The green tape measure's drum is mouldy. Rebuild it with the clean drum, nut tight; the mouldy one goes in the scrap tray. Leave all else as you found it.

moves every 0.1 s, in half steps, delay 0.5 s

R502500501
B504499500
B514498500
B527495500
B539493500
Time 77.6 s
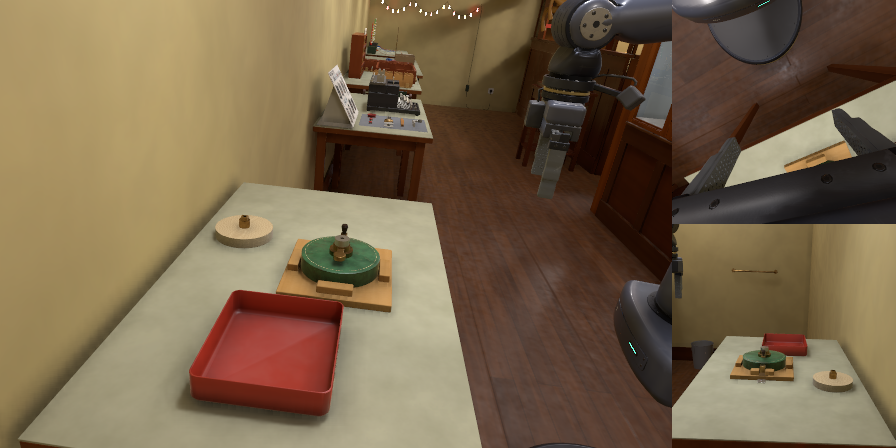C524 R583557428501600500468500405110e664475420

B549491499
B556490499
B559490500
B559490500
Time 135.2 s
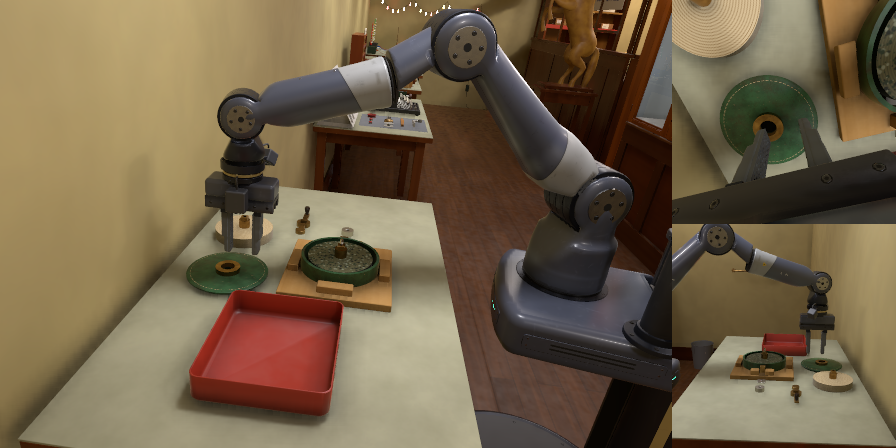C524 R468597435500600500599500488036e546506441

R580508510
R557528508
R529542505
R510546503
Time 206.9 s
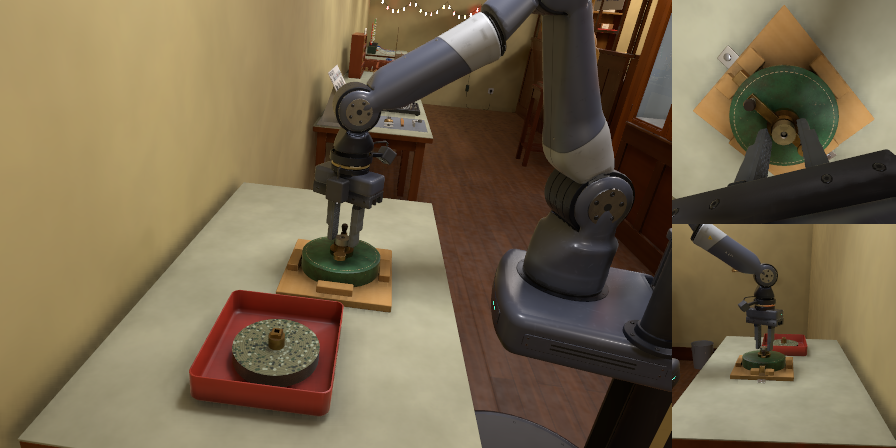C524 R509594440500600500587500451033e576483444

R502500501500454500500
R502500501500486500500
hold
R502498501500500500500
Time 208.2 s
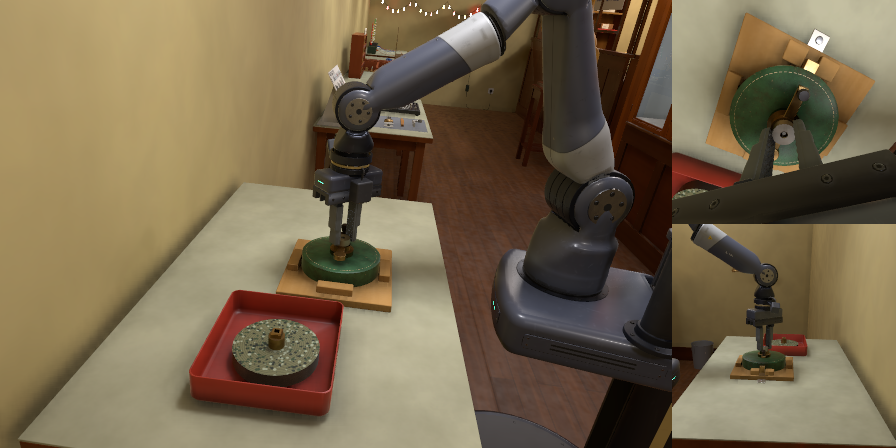C524 R509593440500600500583500556025e576483444

R502500501499602502500
R502500501499602502500
R502500501500604500500
R502500501500602500500
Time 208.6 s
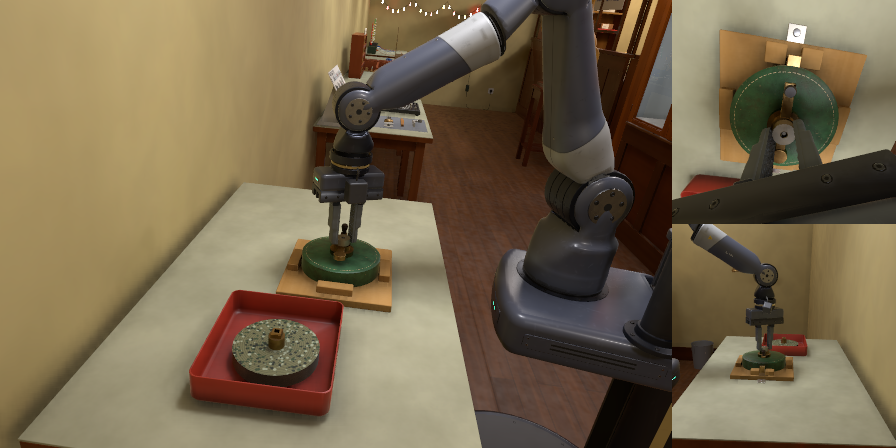C524 R509593440500600500598500522024e576483444

R502500501499602502500
R502500501499602502500
R502500501499604502500
R502500501498604499500
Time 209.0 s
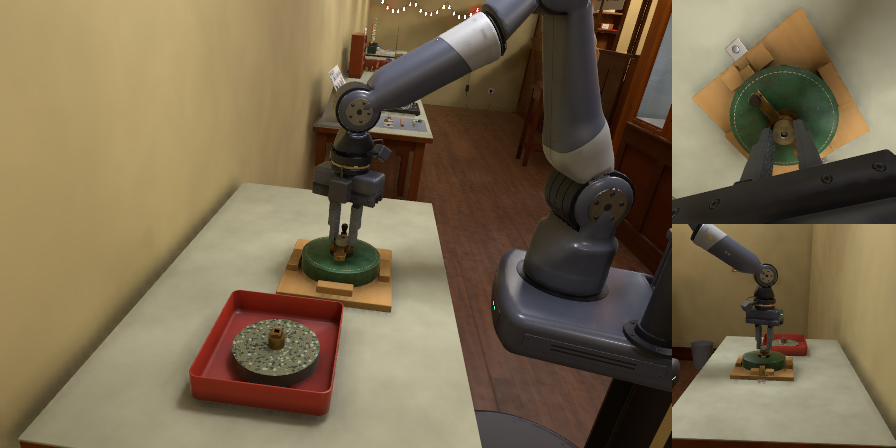C524 R509593440500600500585500447024e576483444

R502500501498602499500
R502500501499592502500
R502500501499564502500
R502500501500540500500
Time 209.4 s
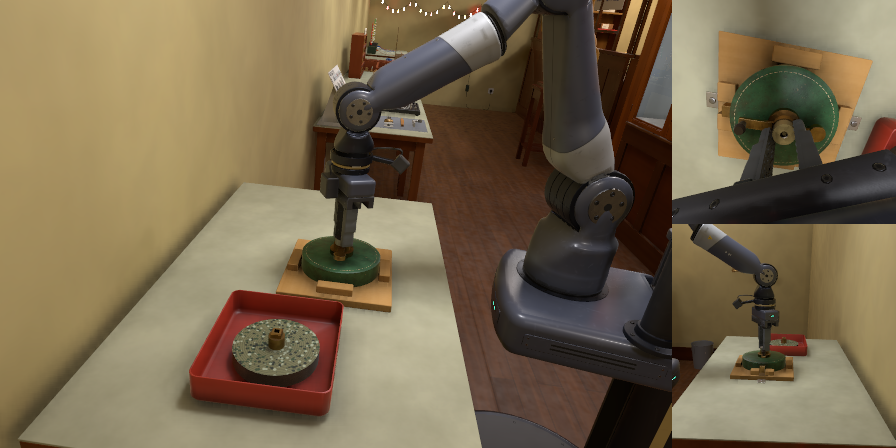C524 R509593440500600500523500403024e576483444

R502498501500532500500
R502498501499532502500
R502500501499532502500
R502500501498532499500
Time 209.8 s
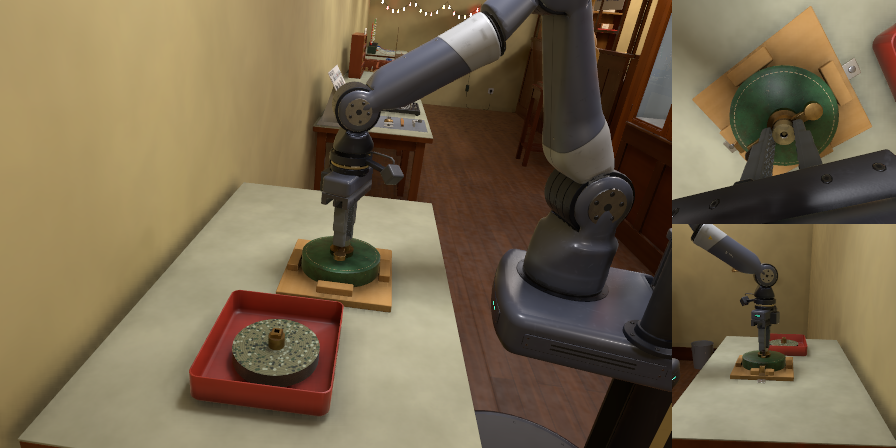C524 R509593440500600500450500413024e576483444

R502500501498532499500
R502500501500532500500
R502500501500532500500
R502500501500532500500
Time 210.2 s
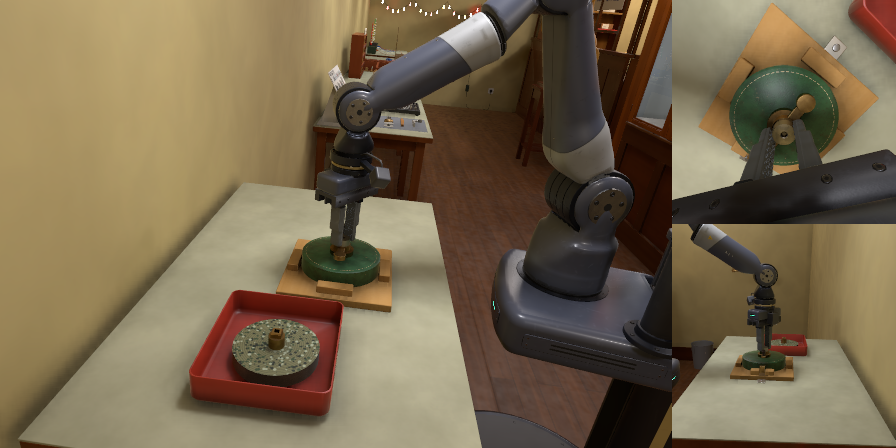C524 R509593440500600501428500430024e576483444

R502500501500532500500
R502498501500530500500
R502498501499522502500
R502498501499514502500
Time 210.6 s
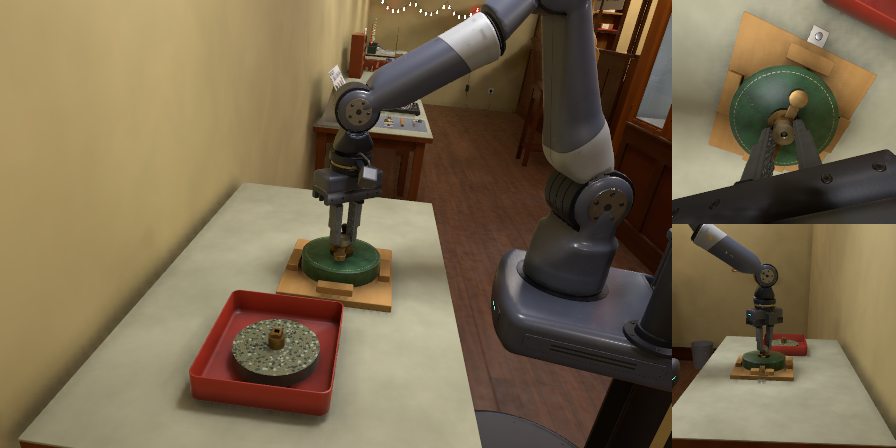C524 R509593440500600500414500450024e576483444

R502498501500512500500
R502498501500512500500
R502498501500512500500
R502498501500512500500
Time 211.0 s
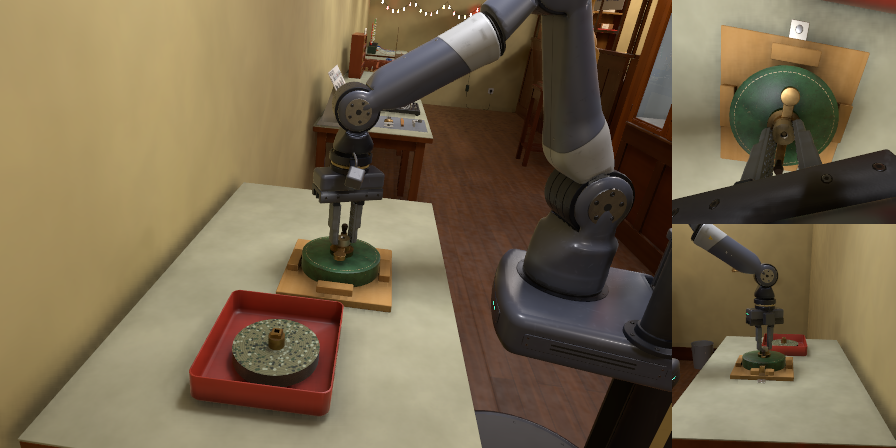C524 R509593440500600500404500471024e576483444

R502498501500512500500
R503498502500514500500
R502498501500498500500
hold
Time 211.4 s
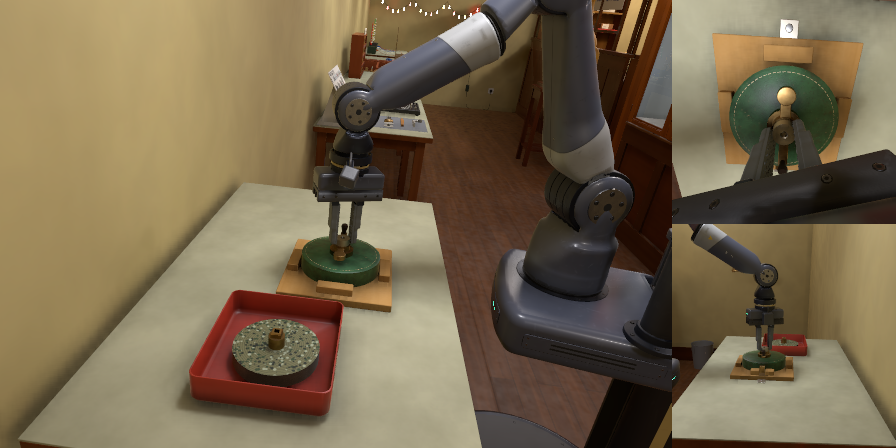C524 R509593440500600500402500480024e576483444

hold
hold
hold
R502498501500500500531
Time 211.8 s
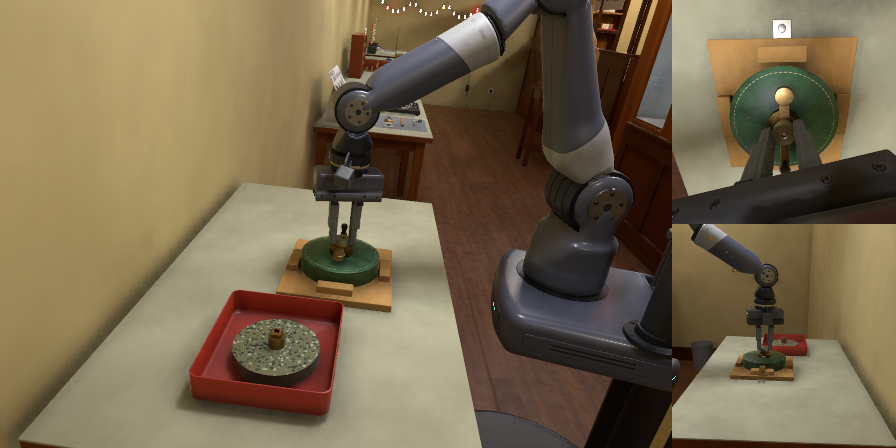C524 R508593440500600500401500487024e576483444

hold
hold
hold
hold
hold
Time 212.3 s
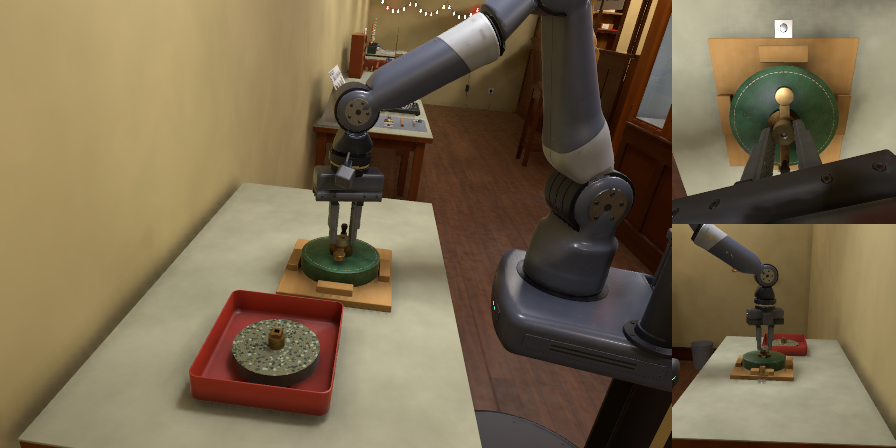C524 R508593440500600500401500485024e576484444

R502498501
R502480501
R502458501499500502500
R506432502
